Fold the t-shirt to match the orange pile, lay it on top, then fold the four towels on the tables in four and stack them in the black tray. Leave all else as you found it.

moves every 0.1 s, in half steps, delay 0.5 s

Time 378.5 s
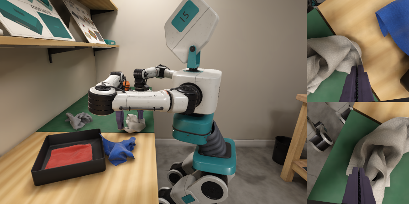C517 R482602489502600495406500465002e513539560 L458602455505600498460500408003e459540381

R499488506500502500500 L503488499500488500500
R498484508500504500500 L502482501500486500500
R497482510500506500500 L503480502500484500500
R496478511 L503478502501482498500
R497476514498504499500 L504478500501480498500
R497476514498506499500 L503476499500478500500
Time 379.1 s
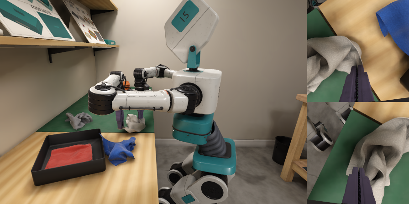C517 R482601489502600495406500465002e513539560 L458601455505600498460500408003e459539382

R494474515500506500500 L503474502498478499500
R494472515501506498500 L503472502499476497500
R493470517501506498500 L503470502501474498500
R493468517500506500500 L503468504500474500500
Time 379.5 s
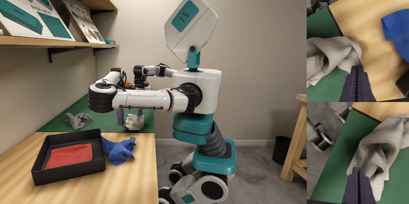C517 R481597491501600495405500468002e514537561 L459597455505600498471500404003e459537382

R493468517499508502500 L503466504500474500500
R492466518498508499500 L503466504501472498500
R492464518498506499500 L503466504499470497500
R489464519500508500500 L503464504498470499500e504474505
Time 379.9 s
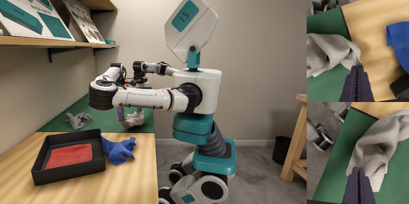C517 R480591494501600494404500472002e516534563 L460591456506600499487500401003e459535382

R489464519500508500500 L503464506500470500500
R489462519498508499500 L502462505501470498500
R488462521500508500500 L502462505501470498500
R488462521499506502500e514468503 L502462505502468501500
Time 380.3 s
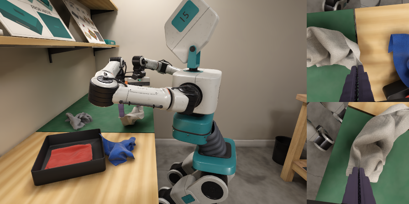C517 R479583498501600493402500478002e517531564 L460583456507600501511501401003e460532382

R489462519498506503500e520458505 L502462505503466504500
R488460521499504506500 L501460507503466504500
R486460522499504506500 L501460507504466505500
R486460522499504506500 L501460507504466505500
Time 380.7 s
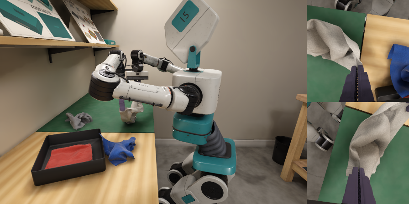C517 R477576502501600493401500483002e519528565 L461576457507600502531500405003e460527383

R485462519499504506500 L501460507505468503500
R485462519499504506500 L500460509505468503500
R485462519499504506500e514474499 L497462510504466505500e512470502
R485462519499502506500e518462496 L499462511503468506500
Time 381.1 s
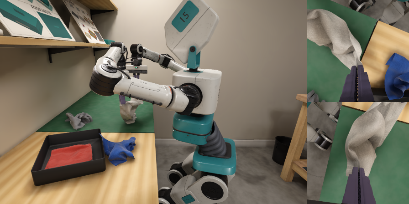C517 R474568506499600492401498488002e523521566 L461568458505600505553502415003e462522383

R484460521499502506500 L500462509504470505500
R482462520499504506500 L499464511504470505500
R482466520499504506500 L499464511504470505500
R484466516500504504500 L499466511504470505500
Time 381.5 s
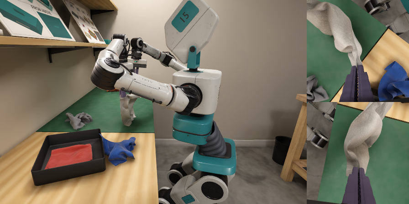C517 R470558511494599490401493491002e525518567 L461558460499600510575507434003e464517383

R484466516500502504500 L497466510504472505500
R484468516500502504500 L497468510503474504500
R484470516497502505500 L500470509503476504500
R485472515497504505500 L498472508503476502500
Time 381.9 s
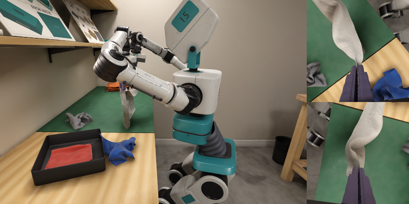C517 R468550515490599489401489493002e528512566 L461550462494599512587511451003e466511385

R486472513500504504500 L497474510503478502500e519470506
R487474511 L498474508503480504500e526464503
R490478510500502504500e508482491 L498476508503482504500e520472505
R490482510e512480495 L499480506503484504500
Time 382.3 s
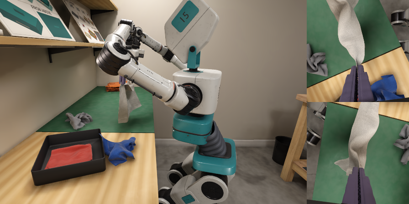C517 R463542519486598489401485495002e528509565 L460542465487598512595516474003e468506388

R490482510e508484493 L499484506503486504500
R494488506499500502500e503490495 L498490503502492501500
hold
L500500500500500500500
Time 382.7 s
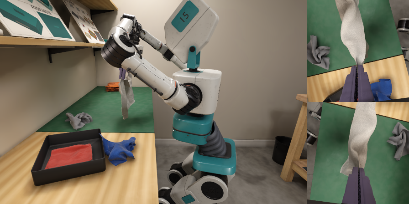C517 R461536522483598488402483497002e528507563 L460537467484598512598518489003e472500390

hold
hold
hold
hold
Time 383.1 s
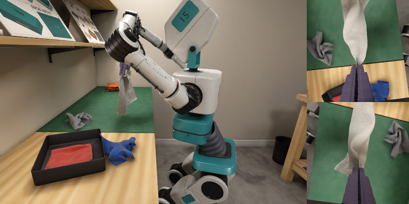C517 R459532524481597488402481498002e530504562 L460532468480597512598520501003e474497391

hold
hold
hold
hold
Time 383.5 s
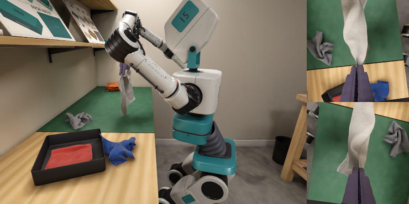C517 R459532524481597488402480498002e530504562 L460532468480597512598520501003e474497391

hold
hold
hold
hold
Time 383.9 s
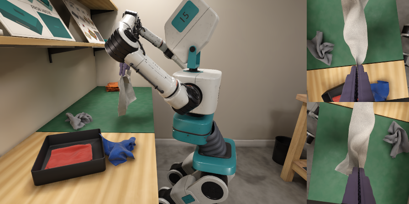C517 R459532524481597488402480498002e530504562 L460532468480597512598520501003e474497391

hold
hold
hold
R487502502500500504500 L488500500500500504500
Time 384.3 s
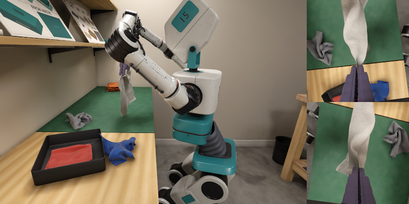C517 R459532524481597488402480498002e530504562 L460532468480597512598520501003e474497391

R476504507500500509500 L474502501500500509500
R465508513500500512500 L464506503500500512500
R458508513501502514500 L460508503499500513500
R454510513499502518500 L455510502500500516500
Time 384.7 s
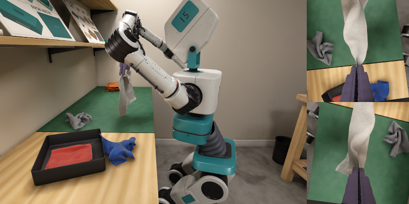C517 R459532524481597488402480498002e530504562 L460532468480597512598520501003e474497391

R451512514499500518500 L451512502501500519500
R448514515499500518500 L447514505500500521500
R445514513500500521500 L447516505499500518500
R448516512501500519500 L448516503499500518500
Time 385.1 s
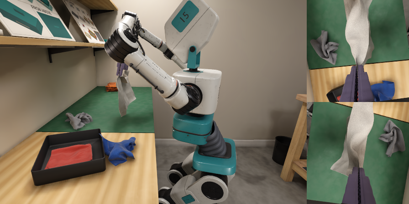C517 R454533526475596488403475498002e530505563 L455533468475596512597525501003e474497391

R449518513499500518500 L451518502500498516500
R451518509500500516500 L453518501500500516500
R456516510499500513500 L457516503501500514500e498506495
R464514507500500512500 L464514503500500512500
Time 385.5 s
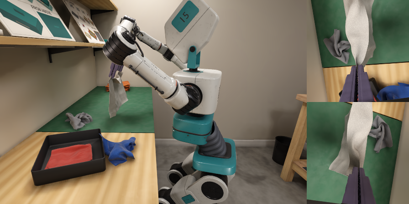C517 R445535528465593487406465499002e529508564 L446535469464593512593536501003e472499390

R471512507500500512500 L471512502500500509500
R485508503 L484508500499500506500
L496502500501500503500
hold
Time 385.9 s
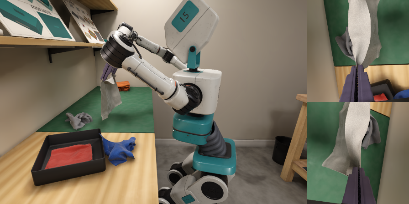C517 R432540531452587488413451499002e528512566 L433539470451587511587549501003e471502390

hold
L500500500
hold
hold
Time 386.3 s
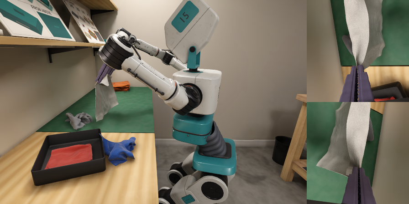C517 R426542532446583487416445498002e527515567 L427542470446583511584554501003e470502390

hold
hold
hold
hold
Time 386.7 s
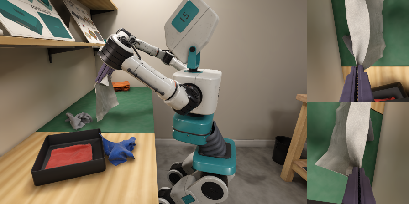C517 R426542532446583487416445499002e527515567 L427542470445583511583555501003e470503389

hold
hold
hold
hold
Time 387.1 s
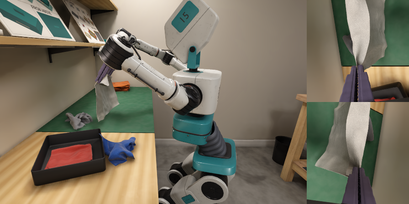C517 R426542532446583487416445498002e527515567 L427542470445583511583555501003e470503389

hold
hold
hold
hold
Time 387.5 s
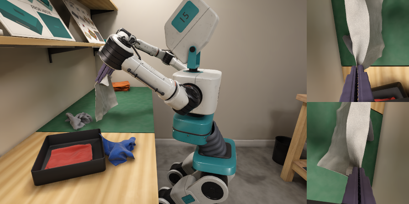C517 R426542532446583487416445498002e527515567 L427542470445583511583555502003e470503389

hold
hold
hold
hold
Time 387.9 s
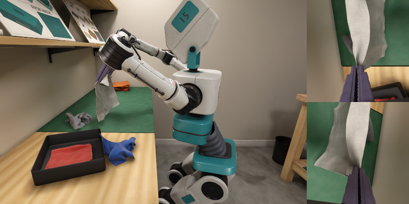C517 R426542532446583487416445498002e527515567 L427542470445583511583555502003e470503389

hold
hold
hold
hold
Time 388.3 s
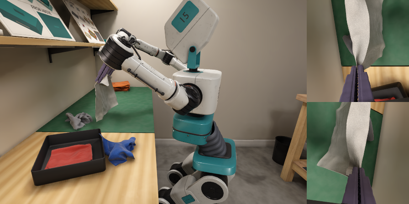C517 R426542532446583487416445498002e527515567 L427542470445583511583555502003e470503389

hold
hold
hold
hold
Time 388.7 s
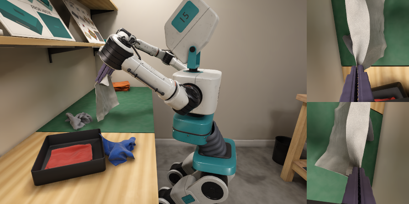C517 R426542532446583487416445498002e527515567 L427542470445583511583555501003e470503389

hold
R492498502500500504500 L492498498500500504500
R484496505500500509500 L483498497500500509500
R477496503499500511500 L479496497499500511500
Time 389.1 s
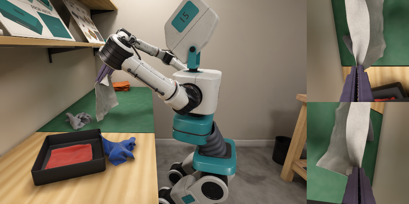C517 R426542532446583487416445498002e527515567 L427542470445583511583555501003e470503389

R475494504499500513500 L475496495500500512500
R472494505500500516500 L473496494499500513500
R473494503498500515500 L473496494499500513500
R476496505499500513500 L477496496499500513500
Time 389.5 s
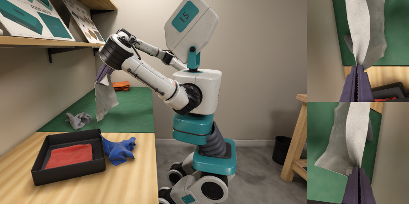C517 R425542533444582487417444499002e527515567 L426542470443582511582557501003e470503389

R480496503499500511500 L481496496500500512500
R489496503 L489498499
hold
hold
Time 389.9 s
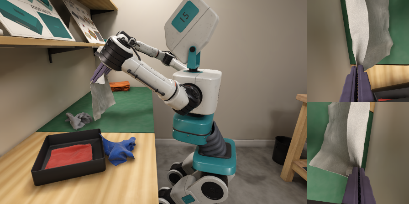C517 R420541533437577487423437499002e527517569 L421541469437577511577563501003e470503388

hold
hold
hold
hold
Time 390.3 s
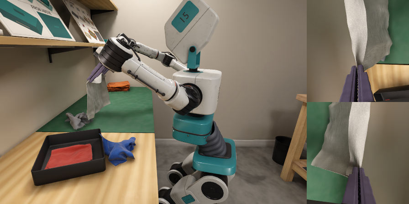C517 R416540534432572486427431499002e527519570 L417540468431572511572569501003e470504387

hold
hold
hold
hold
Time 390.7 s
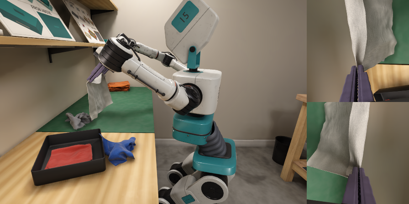C517 R416540534432572486427431499002e527519570 L417540468431572511572569501003e470504387

hold
hold
hold
hold
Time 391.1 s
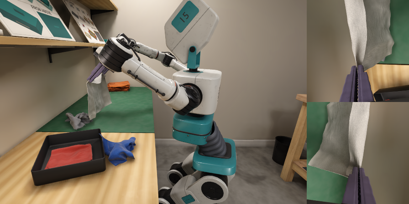C517 R416540534432572486427431499002e527519570 L417540468431572511572569501003e470504387

hold
hold
R503504499 L503502499
R507508499501500498500 L507506499499500497500
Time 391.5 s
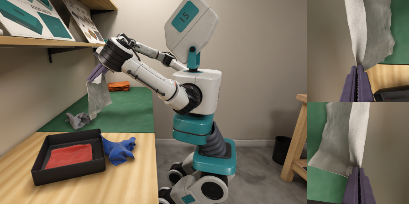C517 R416540534432572486427431499002e527519570 L417540468431572511572569501003e470504387

R512510500 L512510500
R514512499501500498500 L514512499499500497500
R516514500502500497500 L516512500
R518514501 L519512499502500497500
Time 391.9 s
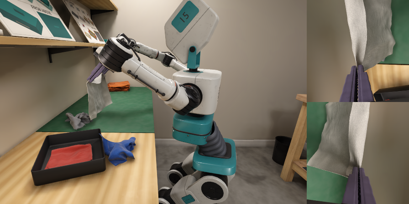C517 R416540534432572486427431499002e527519570 L417540468431572511572569501003e470504387

R522514501499500497500e515496513 L522514501500500496500
R525516500500500496500 L525516500500500496500
R530516500500500496500 L530518500500500496500
R532520500500500496500 L532520500500500496500
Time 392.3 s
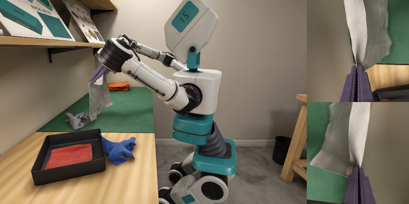C517 R419543534433573487426432499002e528519571 L420543468433573511574568501003e470504387

R538522501501500494500 L538520501501500494500
R543524501499500493500 L543522501499500493500
R546524500499500493500 L546526500499500493500e503492502
R547528501499500493500 L547528501499500493500
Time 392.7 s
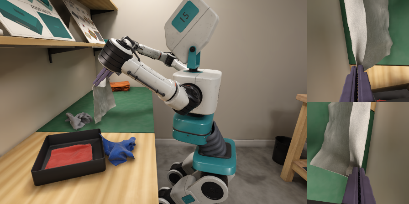C517 R424546534435575487425434499002e531519574 L425546468435575511576566501003e470505386

R550532501499500493500 L550530501499500493500
R550536501500500491500 L550536501499500493500
R552538502500500491500 L552538502500500491500
R555540501500500491500 L554540503500500491500
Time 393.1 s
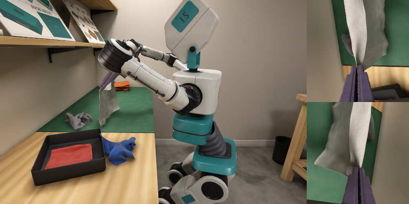C517 R432551534438577488422437499002e536520578 L434551468438578511578562501003e470505386

R555544501500500491500 L556544502500500491500
R555546501500500491500 L557546500500500491500
R556546502499500490500 L555546501500500491500e497496517
R556546502499500490500 L556546502499500490500
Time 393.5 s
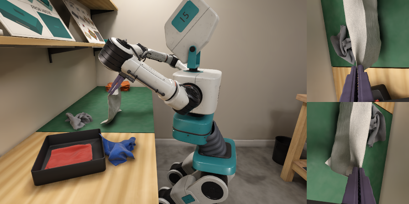C517 R443558534442581488419442499002e542522583 L444558468442581511581558501003e470504387

R556546502500500491500 L556544502499500490500
R556546502500498491500 L556544502500500491500
R557544500500500491500 L556544502500500491500
R556544502500500488500 L557546500500500491500
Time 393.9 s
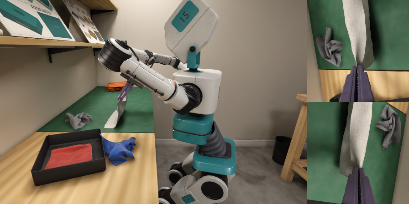C517 R455568534447584488416447499002e548525587 L457567469447584511585553502003e469504389

R556546502500500488500e529508509 L557546500501500489500
R557546500500500491500 L556544502500500488500
R555542501500500491500 L555542501499500490500e498500540
R552540502499500490500 L552540502500500491500e498500540
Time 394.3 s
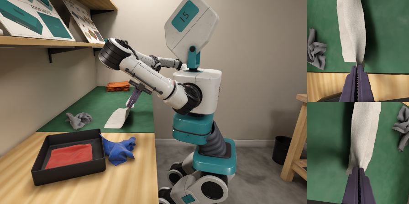C517 R468578535452587488412452499002e555529591 L469577469453587511588548502003e468504395

R546538500500500488500 L547538501500502491500e496504537
R541534500501500489500 L543534501500502491500
R536530502501500489500 L536530502500500488500
R533526502501500489500 L530526503500500488500
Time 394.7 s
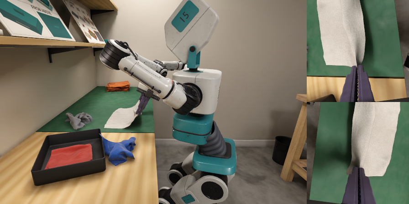C517 R479586535458590488410457499002e562532594 L480586469458590511591542502003e466504403

R528522500500500488500 L527522501500500488500
R523518499500500488500 L524518502500500488500
R516518500500500488500 L516516500500500488500
R509518500500500491500 L509516500501500489500
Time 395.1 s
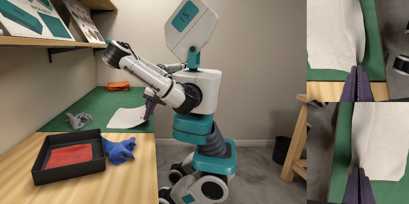C517 R490595535465593488406465499002e567535595 L491595469465593511593535501003e466505411

R503516499500500491500 L503516499502500492500
R500514500499500493500 L501516498501500494500
R500514500501500494500 L501514498499500493500
R500512500500500496500 L498512499499500493500
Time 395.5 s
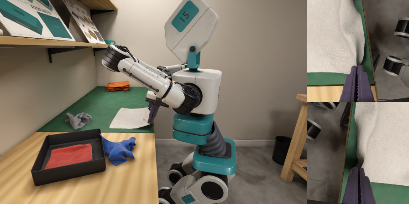C517 R496600535473596488404473499002e568536595 L497600470473596511596527501003e464508415

R497510501500500496500 L498512499500500496500
R497510501500500496500 L497510501502500497500
hold
hold
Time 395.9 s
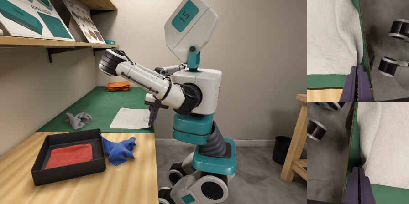C517 R496604535479597488402479499002e565537595 L498603469479597512598521502003e461512412

L500502500
hold
hold
R500500500500500500500
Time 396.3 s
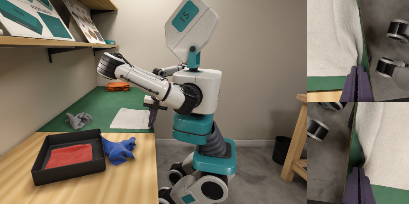C517 R496605535482598489402482499002e563537595 L497605469482598512598518502003e460515410

hold
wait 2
R500500500500500500500
hold
hold
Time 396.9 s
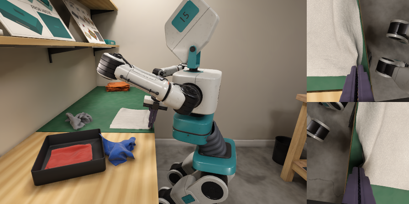C517 R497605535483598489402483499002e563537595 L497605469482598512598518502003e460515410

hold
R498500499500500500516 L500500500498500499515
hold
R499502502 L500502500500500500500
hold
R500502500 L500500500
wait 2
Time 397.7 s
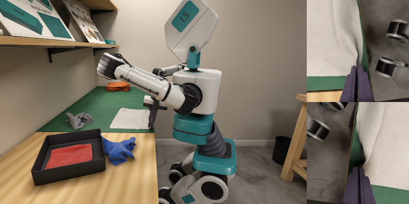C517 R497605535483598489401483499002e562537595 L497605469483598512598517502003e460515410

R498496499 L500494500
R497490498499500502500 L500486500
R496482500 L500480500
R497478501500500500505 L499476502500500500505
R500478500 L498478499
